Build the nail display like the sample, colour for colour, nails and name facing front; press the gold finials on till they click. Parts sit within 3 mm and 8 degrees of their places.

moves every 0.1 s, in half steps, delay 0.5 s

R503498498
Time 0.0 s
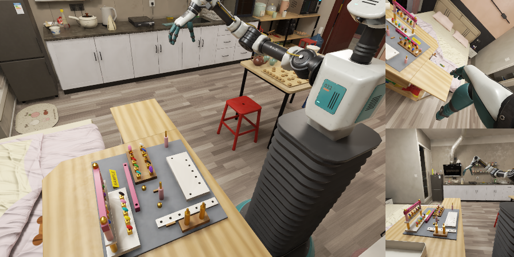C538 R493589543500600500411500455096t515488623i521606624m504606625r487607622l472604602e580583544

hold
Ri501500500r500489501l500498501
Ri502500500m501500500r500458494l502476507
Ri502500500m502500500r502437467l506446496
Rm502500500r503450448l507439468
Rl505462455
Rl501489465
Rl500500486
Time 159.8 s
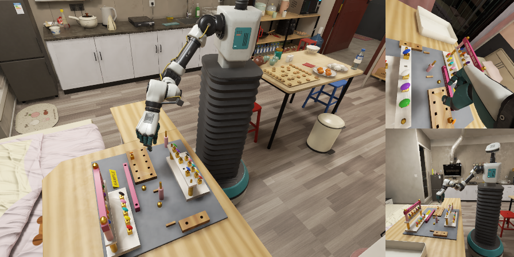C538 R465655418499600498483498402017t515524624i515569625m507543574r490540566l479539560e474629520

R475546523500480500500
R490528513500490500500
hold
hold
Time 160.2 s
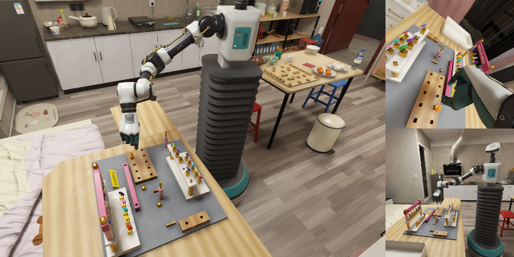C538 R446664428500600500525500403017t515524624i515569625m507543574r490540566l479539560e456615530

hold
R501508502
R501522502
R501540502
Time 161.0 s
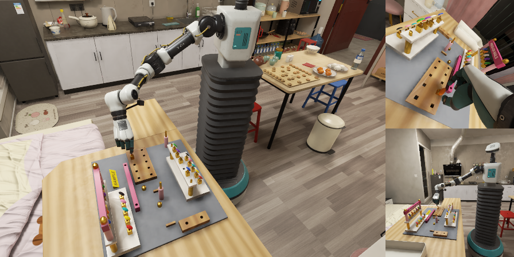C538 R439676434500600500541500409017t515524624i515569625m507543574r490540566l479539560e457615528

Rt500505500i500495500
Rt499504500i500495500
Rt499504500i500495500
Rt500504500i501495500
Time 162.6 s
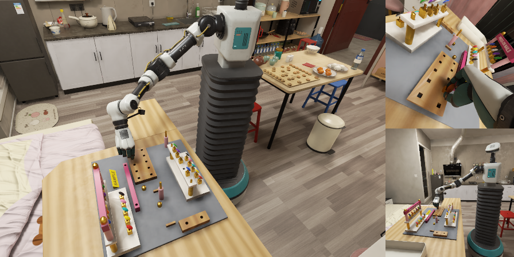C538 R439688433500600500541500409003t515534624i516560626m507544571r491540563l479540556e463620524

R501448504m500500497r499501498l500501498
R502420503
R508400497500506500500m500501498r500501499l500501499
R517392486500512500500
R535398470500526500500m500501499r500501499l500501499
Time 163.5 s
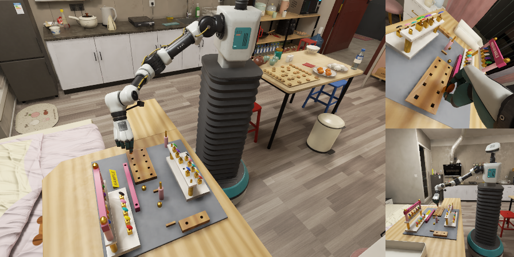C538 R439674433500600500540500408003t515534624i516560626m507544564r490541557l478541552e456614529

R599492442498572501500
R606496447500574500500
R612498454500578500500
R623500461501582502500
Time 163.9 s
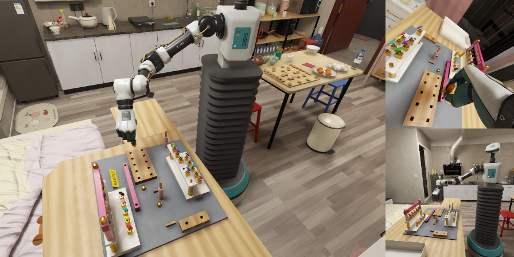C538 R448657425500600501514501401004t515534624i516560626m507545563r490541557l478542551e457615527

R627502470501582502500
R625502480501576502500
R604512489500560503500
R576522496500544503500
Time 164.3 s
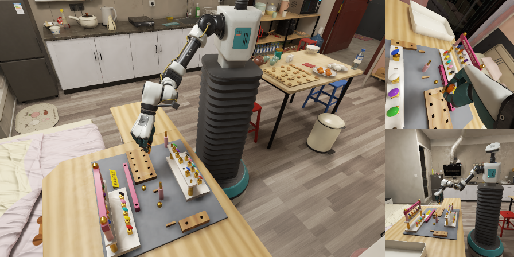C538 R466655412500600500466500406004t515534624i516560626m507545563r490542556l478542551e483631512

R542528502501526502500
R520524502500512500500
R505514503
R502506503
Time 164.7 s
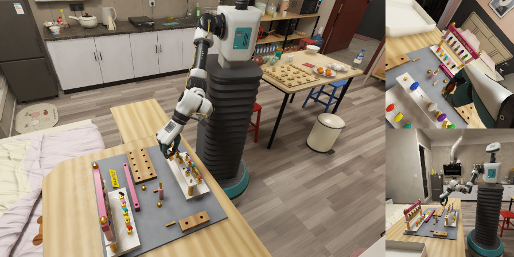C538 R489656405500600500422500438004t515534624i516560626m507545563r490542556l478542551e515631498

hold
hold
hold
hold
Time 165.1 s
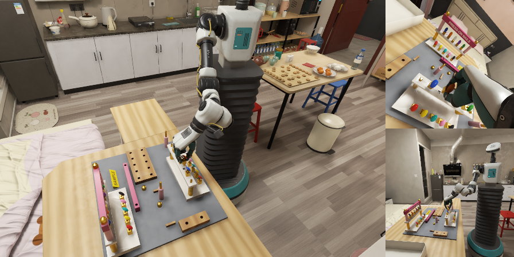C538 R500661404499600500410499456004t515534624i516560626m507545563r490542556l478542551e526628494

R501498502496500501500
R501502502494502502500
R501504502494502502500
R503502500494502502500
hold
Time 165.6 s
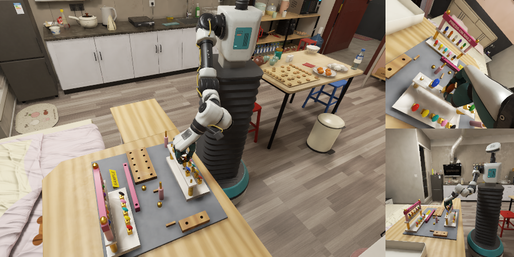C538 R500662404499600500410499456004t515534624i516560626m507545563r490542556l478542551e526628495

R502500503498500501500
R501504504
R501508504
R501510502
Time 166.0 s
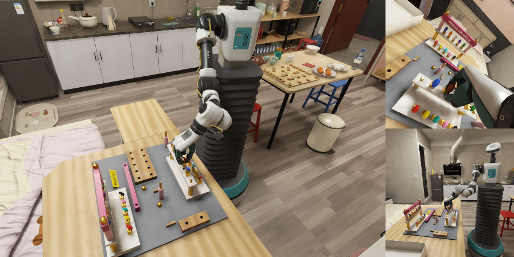C538 R500663404498600497410497457004t515534624i516560626m507545563r490542556l478542551e526629496

R501508502
R502508503
R501508504
R501508504
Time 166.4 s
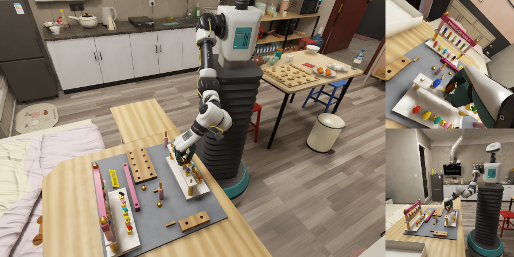C538 R500664404497600496410496457004t515534624i516560626m507545563r490542556l478542551e526630496

R501506502
R501502502
hold
hold
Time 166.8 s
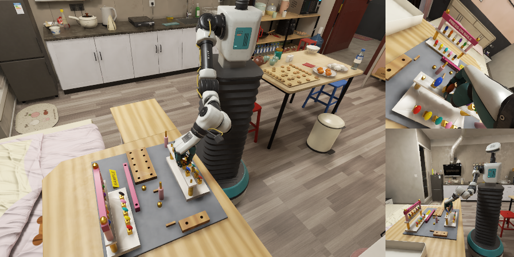C538 R500666404497600496410496457004t515534624i516560626m507545563r490542556l478542551e526630497

Rt501506498i501492497
Rt500501500i500499500
Rt500498500i500502500
Rt500496500i499504500
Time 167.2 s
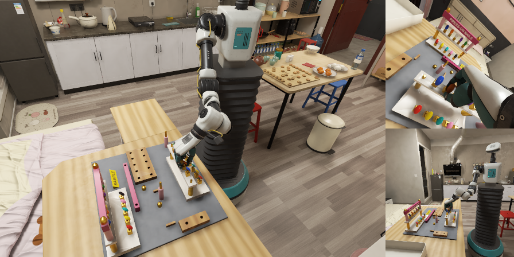C538 R500668404497600495410496457003t515534624i516560625m507545563r490542556l478542551e526631497

Rt500492500i499509500m500500502r500499502l500499501
Rt500492500m500498504r500499504l501498503
Rt500495501i500505500m500497505r501497504l501498506
Rm499499506r500499506l500499504
R502490503
R501476502m499501504r500501503l500500502
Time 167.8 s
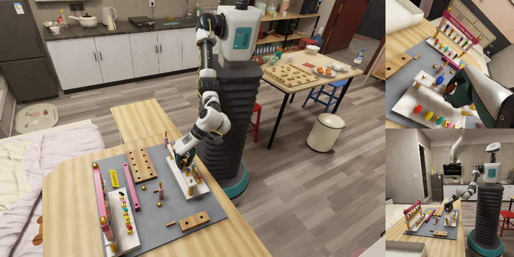C538 R500668404497600495410496457006t515532624i515561626m507545563r490542556l478542551e526631497

R501458502m500500502r500500502
R501438502m500500502r500500502
R502438503m500500502r500500502l501500501
R501452502
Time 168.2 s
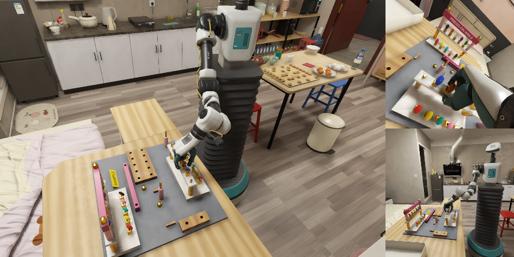C538 R500668404497600496410496457017t515524625i515569626m507543569r490539561l478540556e526631497

R500474503l500500501
Rl500499501
hold
hold
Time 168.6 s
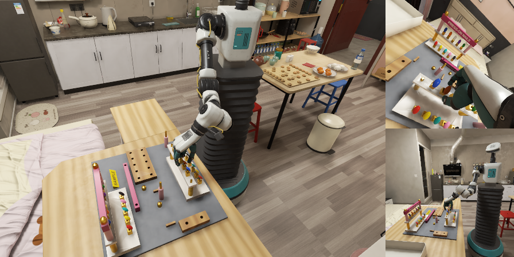C538 R500662404497600495410496457018t515524625i515570626m506543572r490540565l478540558e526630496

Ri500501500m500501501
Rt500493501i501509501m500501510
Rt500480502i503521502m499510531
Rt500470499i505526500m498536546
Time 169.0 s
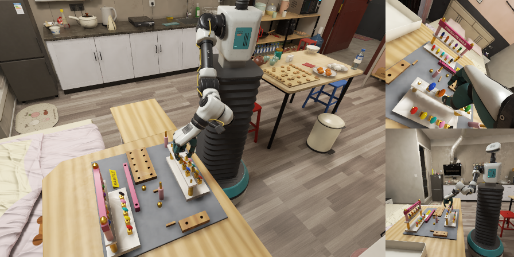C538 R500656404497600495410496457018t515524625i515570626m506543574r490540566l478540559e526628495

Rt501472497i504524498m499557539
R502496503i506516497m501546519
Rm502528503
Rm502512499
hold
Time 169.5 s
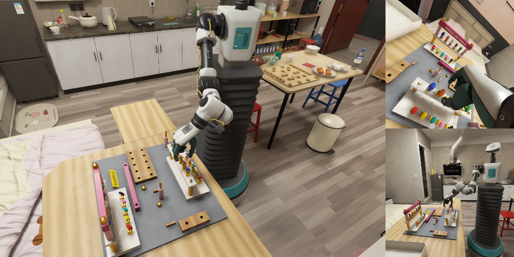C538 R500656404497600496410496457031t514516626i516580627m506544587r490540566l478539559e526628495

Rm500503500
R501496507500498500500t500514501i500487501m500490500
R497496518500496500500t500516501i500485501m500488500
R486496537500490500500t500514501i500487501m500488500
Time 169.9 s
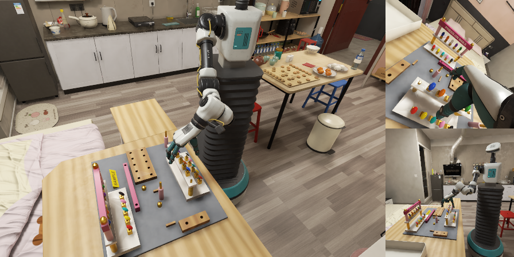C538 R500656404497600496410496457096t515489623i523605624m506600626r490540566l478539559e526628495

R474496564502484499500t499512500i500489500m500488500
R463496588502476499500t500513500i500488500m500488500
R455496607503472500500t500513500i500490500m500488500
R449496620503468500500t500511500i500489500m500488500
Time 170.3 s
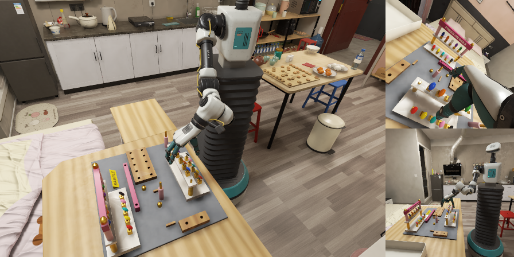C538 R500656404497600496410496457096t515489623i524605624m507606625r490540566l478539559e526629495

R448496624504466499500t500508500i500495500m500488500
R451498621504466499500t500502500i500494500m500495500
R457502606504470499500t500503500i500496500m500496500
R463506591503476500500t500503499i500496499m500498499
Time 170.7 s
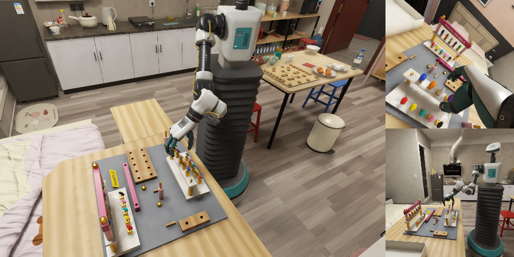C538 R496656415499600496415497448060t515510625i524584626m507586625r490540566l478539559e520638505

R467514580503478500500t500502500i500498500m500498500
R472530574502480499500
R479540560503482498500
R488536540503488498500
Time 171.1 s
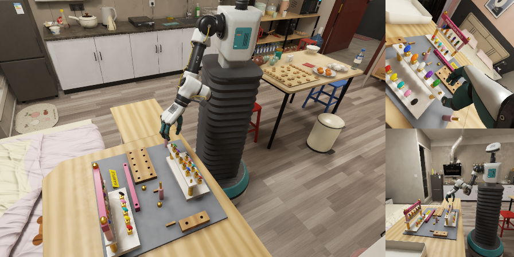C538 R485656439499600498429498430037t515521625i524574626m507573625r490540566l478539559e497647528

R497524518
R504510505
hold
hold
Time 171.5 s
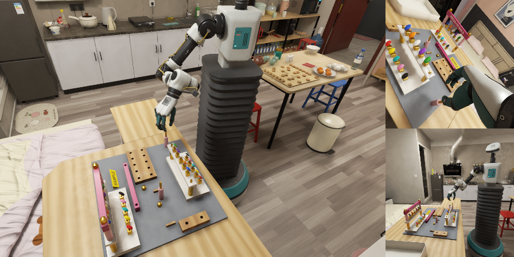C538 R478660456499600499441498419033t515523624i524571626m507571625r490540566l478539559e466634550

hold
hold
hold
R503500498
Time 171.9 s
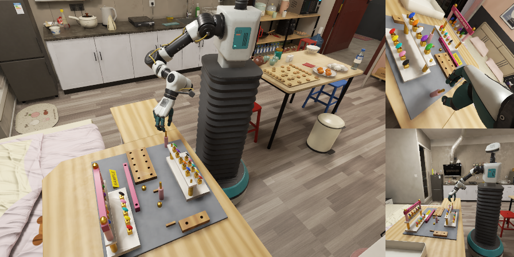C538 R476665462500600500446500416033t515523625i524571626m507571625r490540566l478539559e455622556

R503500495
R503500495
hold
R503498498
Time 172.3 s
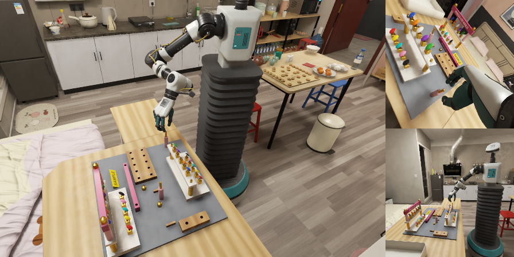C538 R476665462500600500445500416033t515523625i524571626m507571625r490540566l478539559e455622556

R503498498
hold
R502502499
R502512499
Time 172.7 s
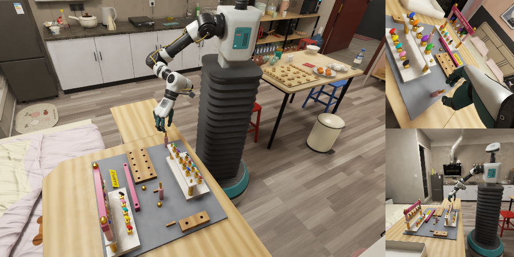C538 R476666461500600500445500416033t515523625i524571626m507571625r490540566l478539559e456624556

R502532499
R503554500
R504570502
R503576500
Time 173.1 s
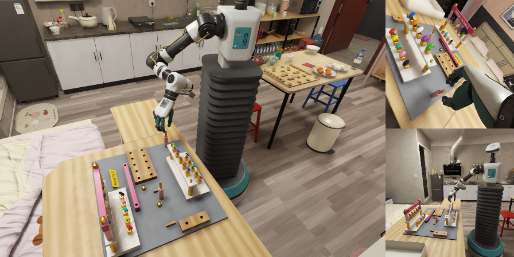C538 R476666461500600500445500416033t515523625i524571626m507571625r490540566l478539559e457624556

R504568499
R503548500
R503528500t500505500i500494500m500495500
R502512499
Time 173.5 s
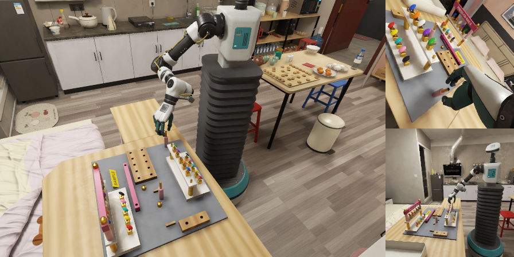C538 R476674461500600500445500416033t515523625i524571626m507571625r490540566l478539559e463631558

Rt500505500i500493500m500495500
R502498499t500505500i500493500m500495500
Rt500505500i500493500m500495500
Rt500505500i500493500m500494500
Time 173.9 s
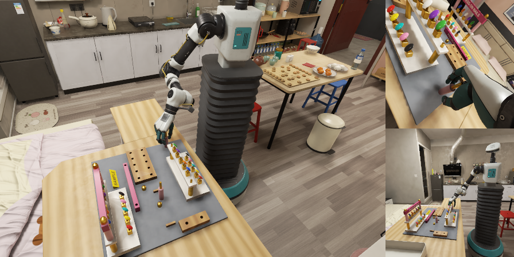C538 R476686461500600500446500416032t515523625i524570626m507571625r490540566l478539559e474641561

Rt500501500i500498500m500494500
Ri499499499m500494500
Rt501506498i499495498m500499499
R503496500t501512497i499493498m500499498r500500498l501500499
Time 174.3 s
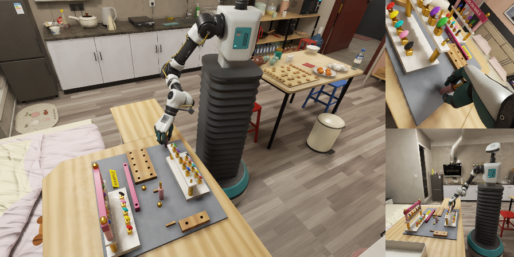C538 R476687461500600500446500416018t515530625i524561626m506564626r490540566l478539559e475642562

R503486500t501513497m500498498r500500497l501500497
R503470498t501511497i499493498
R506444488m499496498r500500497l501500497
R510422477m499495498r500500497
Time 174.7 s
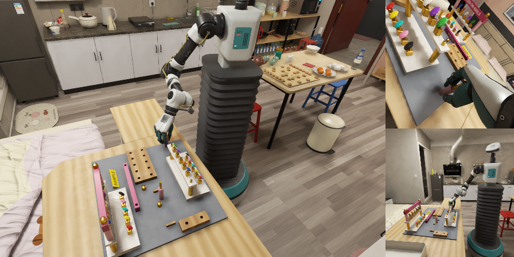C538 R476687461500600500445500416015t515529625i524559626m507558626r490540566l478539559e475641562

R521404453l501501498
R529400431t502511497r500500497l500500498
R537402412i498492497l500500498
R541408406t502512497r500501497l500500498
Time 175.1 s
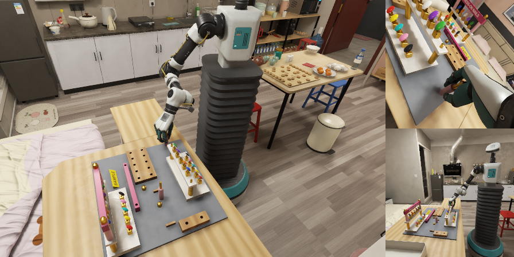C538 R476685461500600500445500416013t515532625i525559626m507560625r490540563l479539557e474640561

R535430421l500501498
R526456443
R513486472i498492498r500501499l500501499
R504504489t502513496l500501499
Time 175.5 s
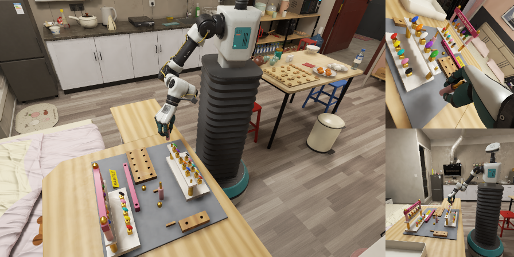C538 R480666451500600500445500416012t514532625i525558626m506559625r490540560l479539554e473640550

Rr499501499
R500502503m500495498r499501499l500501499
Ri498491497
hold
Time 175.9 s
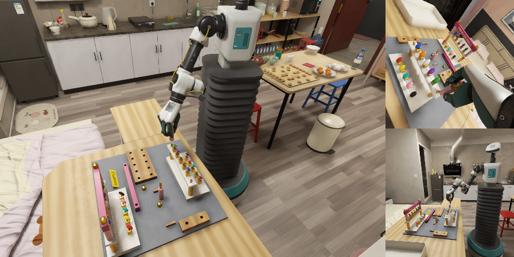C538 R486654436500600501446501416012t514531625i525558626m506559625r490541558l479540552e489644528

hold
hold
hold
R501496504
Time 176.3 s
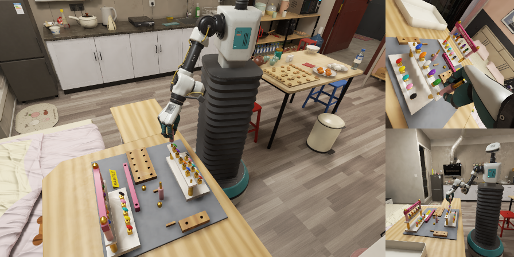C538 R485655435500600500446500416012t514532624i525558626m506559625r490542557l478541551e491644527

hold
R502496503
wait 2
R501498502497500500500
R501502502494500499500
